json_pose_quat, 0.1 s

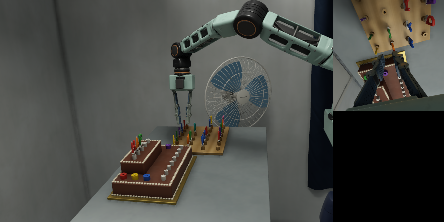R 625 -132 140, 0 18 -98, -100 -1 -1, 24. Base. Camera 302 1108 539, 29 -92 -27, -96 -28 -8
{"arm": {"position": [0.625, -0.132, 0.140], "rotation": [0.066, -0.708, 0.701, 0.062], "gripper": 0.024}, "base": [0.000, 0.000, 0.000]}

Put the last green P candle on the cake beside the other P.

{"arm": {"position": [0.613, -0.163, 0.124], "rotation": [0.061, -0.708, 0.701, 0.061]}}
